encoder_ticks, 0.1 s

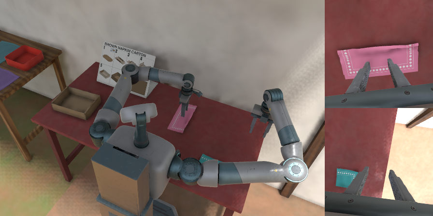R joints 114 71 -83 107 -72 115 -139, 477 -461 1030, 0 1 -100, 0 -100 -1, 59. L joints 99 15 -96 91 98 -87 -10, 606 -2 855, 0 1 -100, -100 -8 0, 51. Torso joints 548. Base. Camera -619 -412 2158, 64 30 -70, 44 -90 2
3343,2857,1102,3268,1225,3351,466,59,3176,2213,961,3083,3168,1058,1936,51,548,0,0,2048

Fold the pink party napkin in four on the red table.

3345,2864,1103,3269,1224,3362,460,59,3172,2216,957,3083,3162,1066,1916,51,548,0,0,2048
